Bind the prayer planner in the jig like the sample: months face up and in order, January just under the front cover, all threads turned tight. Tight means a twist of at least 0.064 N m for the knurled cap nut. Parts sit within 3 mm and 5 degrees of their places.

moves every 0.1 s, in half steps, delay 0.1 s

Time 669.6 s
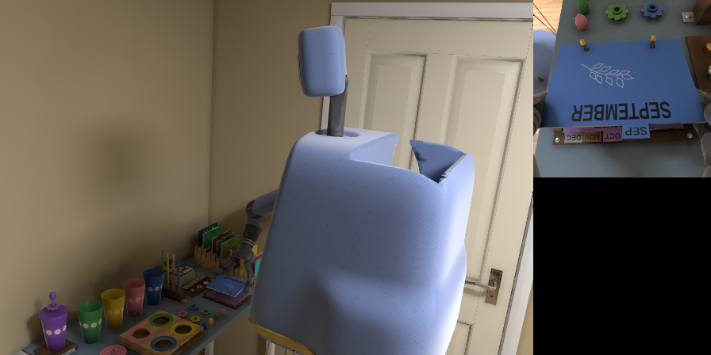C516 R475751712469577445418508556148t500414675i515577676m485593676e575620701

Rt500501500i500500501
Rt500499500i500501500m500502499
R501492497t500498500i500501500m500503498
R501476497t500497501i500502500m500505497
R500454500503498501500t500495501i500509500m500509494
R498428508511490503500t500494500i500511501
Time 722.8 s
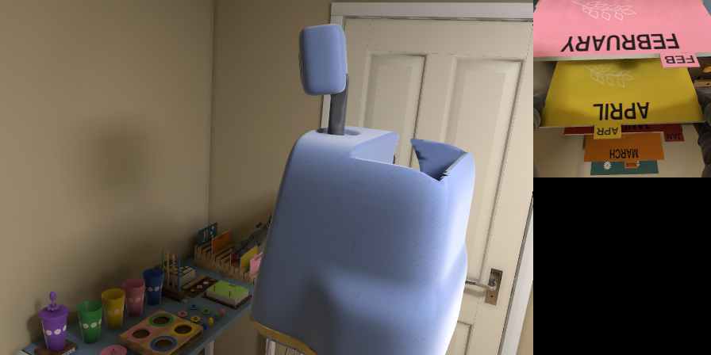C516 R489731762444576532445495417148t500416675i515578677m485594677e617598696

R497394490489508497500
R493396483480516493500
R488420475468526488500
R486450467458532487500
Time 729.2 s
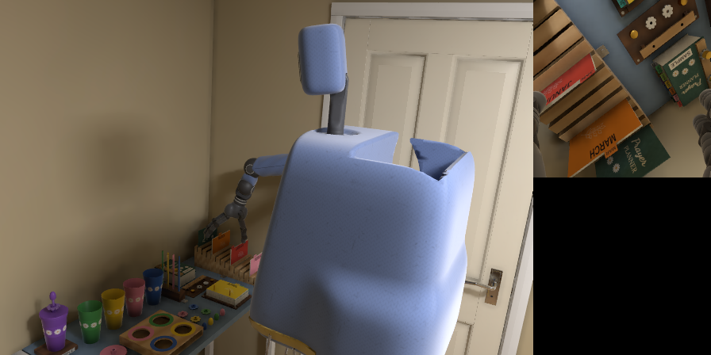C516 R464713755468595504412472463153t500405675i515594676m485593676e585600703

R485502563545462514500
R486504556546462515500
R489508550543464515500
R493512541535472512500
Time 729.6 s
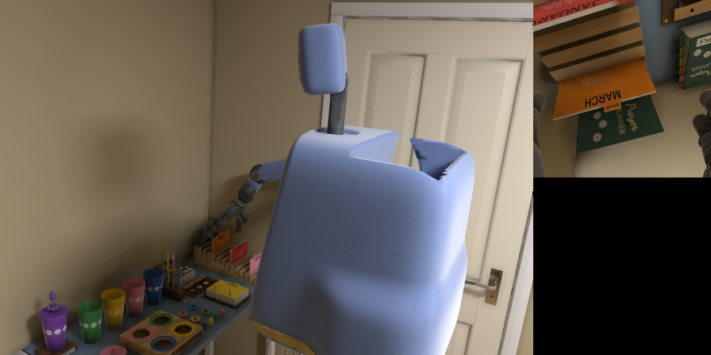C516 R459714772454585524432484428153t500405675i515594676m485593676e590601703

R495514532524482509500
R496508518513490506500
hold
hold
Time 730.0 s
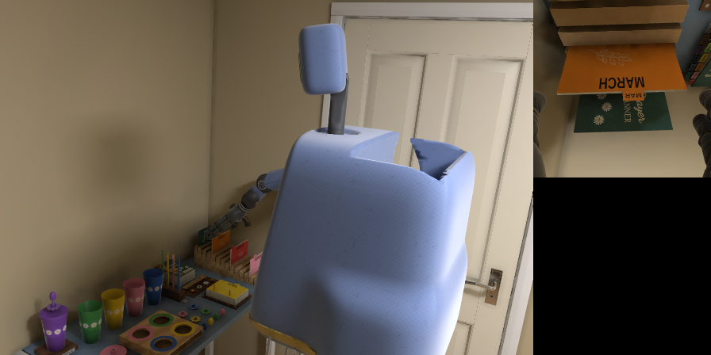C516 R457716780445578531445494417153t500405675i515594676m485593676e591603702

hold
hold
R495514498
R488532502501502502500
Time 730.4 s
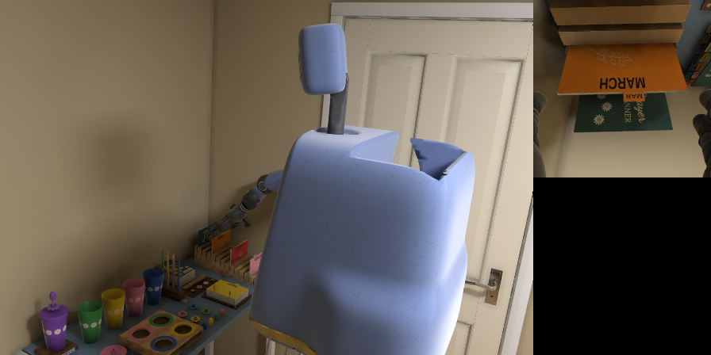C516 R457716780444577532445495416153t500405675i515594676m485593676e592603702

R486536503
R490530503
R496520500
R499512498
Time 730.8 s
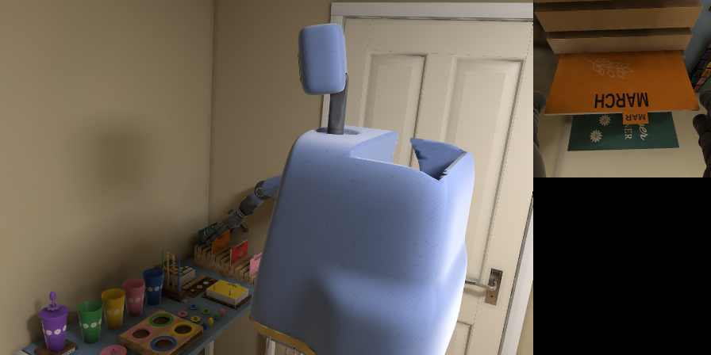C516 R454724782444576532445494417153t500405675i515594676m485593676e587607702

R501504497
hold
hold
Rt500504501i500492502
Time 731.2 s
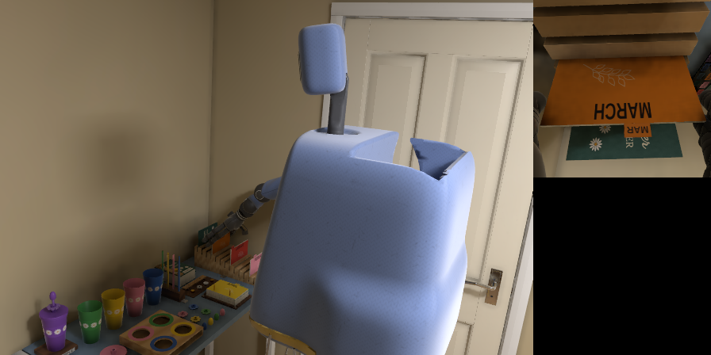C516 R454726782444576532445494417153t500405675i515594676m485593676e586609702

Rt500500499i500493502
Rt500500499i500493501
Rt500502500i500494501
Rt500504501i500494501
Rt500505501i500494500
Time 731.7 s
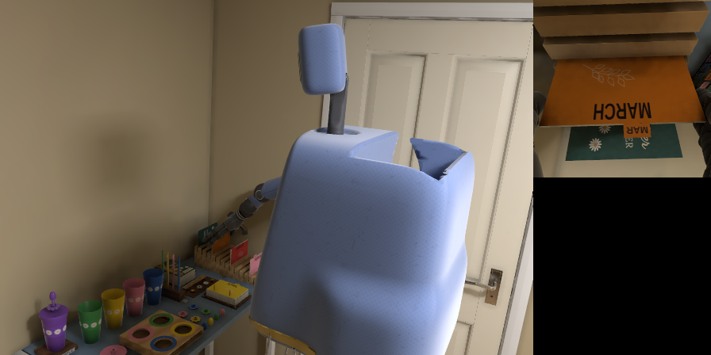C516 R454726782444576532445494417153t500407675i515584678m485593676e586609702

Rt500505501i500494500
Ri500494500
Rt500502500i500492500
Rt500501499i500491501
Rt500501499i500488501
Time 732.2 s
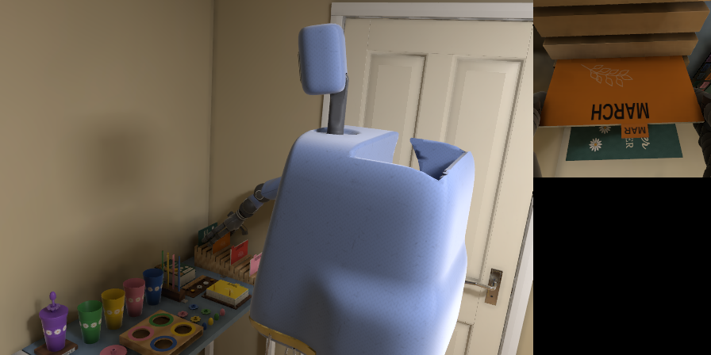C516 R454726782444576532445494417151t500412675i515577677m485593676e586609702

Rt500503500i500486501
R501494497t500508502i500484502
R501476497t500513504i500483502
R502452496
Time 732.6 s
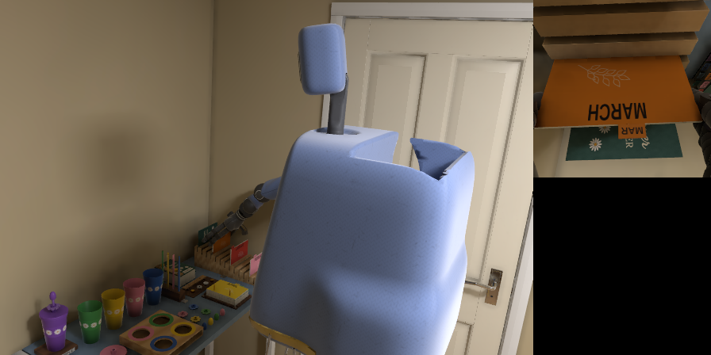C516 R454726782444576532444494417149t500411674i515572677m485593676e586609702

R502422492496502498500t500509504i500498501e511468503
R501398486491506496500t500516505i500497501e506458506
R501398474475518493500t500521506i500493502
R505414460461530488500t500520505i500485503
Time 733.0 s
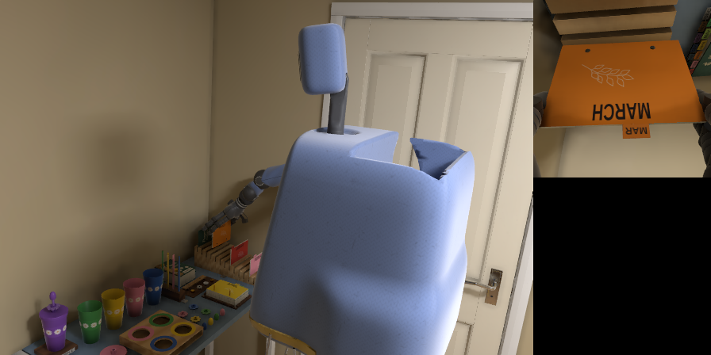C516 R454712781446578532442493419148t500415676i515577677m485593676e590602702

R509438447453536483500t500517504i500480503
R514458439451538482500t500513503i500480504
R520480429450538485500
R522494421450538485500
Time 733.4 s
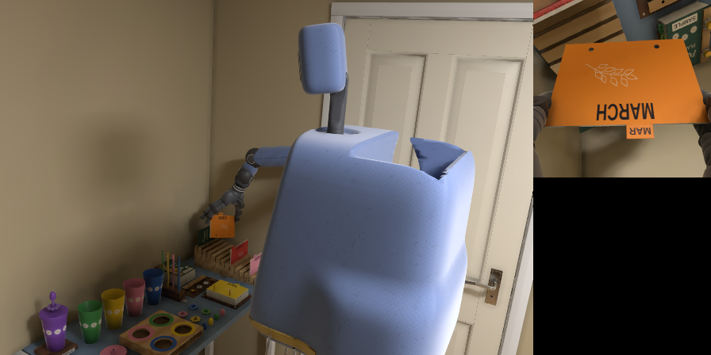C516 R457698768461591514420474446144t500421678i515581676m485593676e586596704

R526508416451538482500
R527522411451536482500e460510502
R528536408450536485500
R529544410450538485500
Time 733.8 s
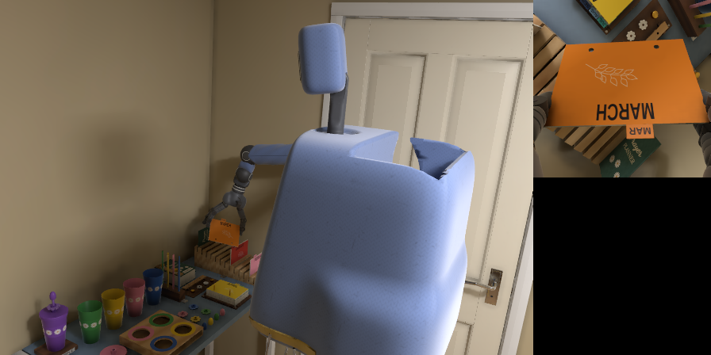C516 R463702749472595490406470481144t500420678i515581676m485593676e581597704

R532554411449538483500
R530562412449538483500
R530570416450538485500
R528574420451538486500
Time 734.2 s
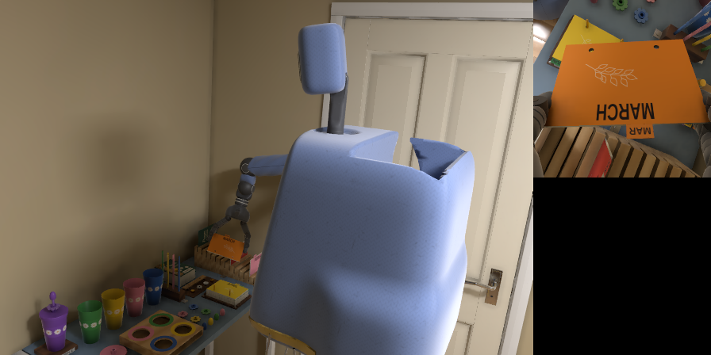C516 R469713732475591466403479515144t500420678i515581676m485593676e579604703

R527576430451538486500
R524578438453536486500
R520580450461530488500e469564486
R514578460473520492500e469554486
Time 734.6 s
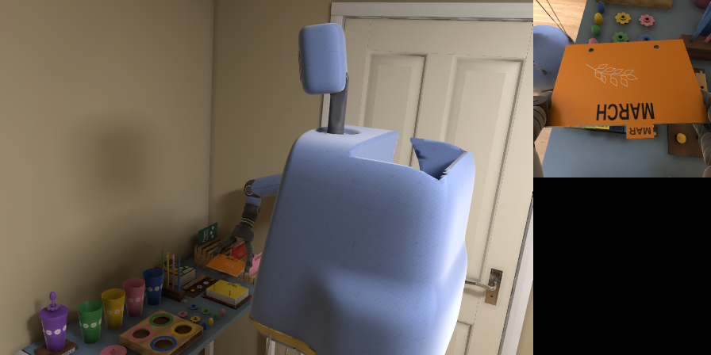C516 R474732715471575441412503548144t500420678i515581676m485593676e578616701

R508560474486510496500
R505540485
R503518494
hold
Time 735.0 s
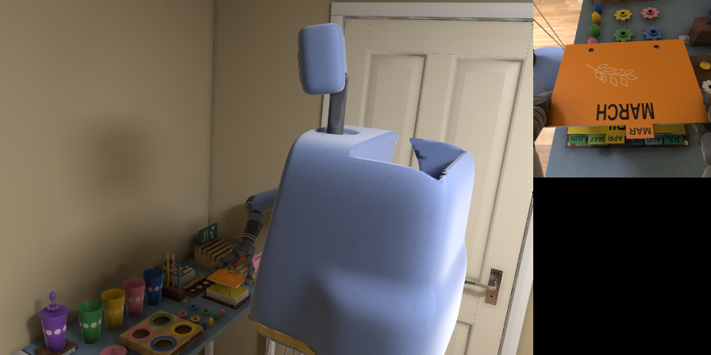C516 R476744711469570436416510553144t500420678i515581676m485593676e574625699

hold
R502506496500502500500
R502514495
hold
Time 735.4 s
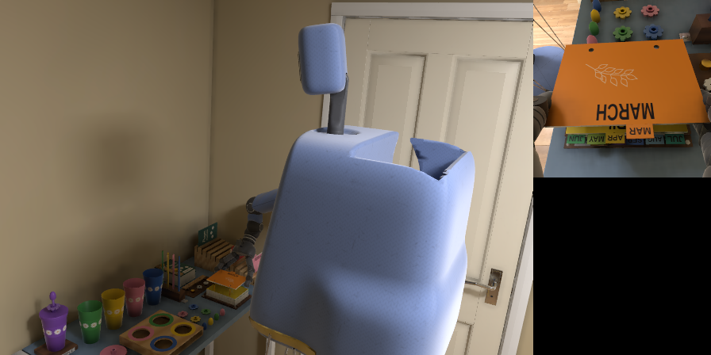C516 R476746711468570437416510554144t500420678i515581676m485593676e574626699

R502500496501502502500
hold
R502496496500500500500
hold
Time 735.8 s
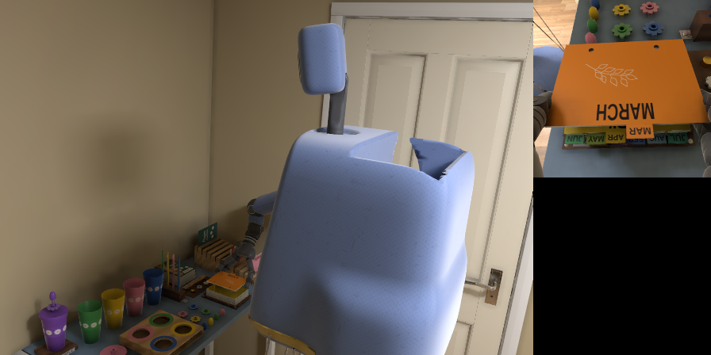C516 R476747711467570437417510554144t500420678i515581676m485593676e575627698

hold
hold
R502500496
R502506496
